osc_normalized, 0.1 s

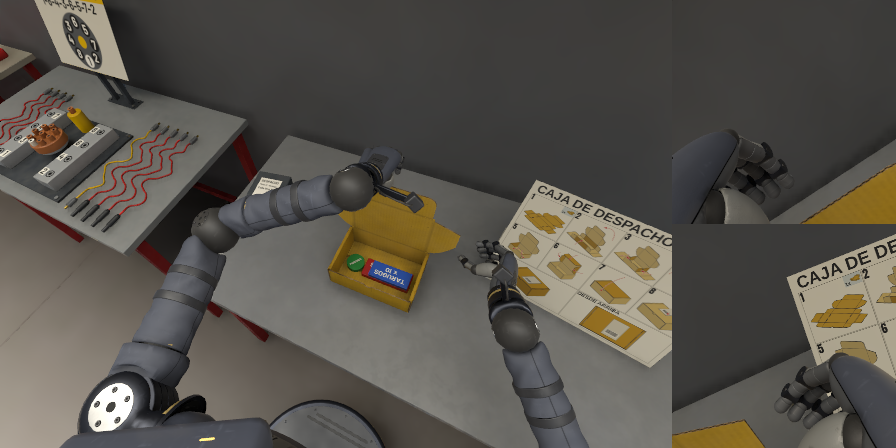R 634 -182 1006, 44 72 -53, 85 -52 0, 40, tips 15 19 124, 21 74 125, 4 75 125, -13 75 122, -28 77 110. L 665 37 1130, 34 1 -94, -94 0 -34, 40, tips 15 -19 125, 21 -74 126, 4 -74 125, -12 -75 122, -27 -77 109. Base. Camera 191 -113 1702, 47 31 -83, 44 -89 -8

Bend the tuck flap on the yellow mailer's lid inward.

[0.000, 0.000, 0.000, 0.000, 0.000, 0.000, 0.17, 0.000, 0.000, 0.000, 0.000, 0.000, 0.000, 0.000, 0.000, 0.000, 0.000, 0.000, 0.000, 0.000, 0.000, 0.000, 0.000, -0.002, -0.039, 0.000, 0.000, 0.000, 0.33, 0.001, -0.036, 0.000, 0.000, 0.040, 0.005, 0.000, 0.029, 0.000, 0.000, 0.030, 0.000, 0.000, 0.025, 0.000, 0.000, 0.000, 0.000]
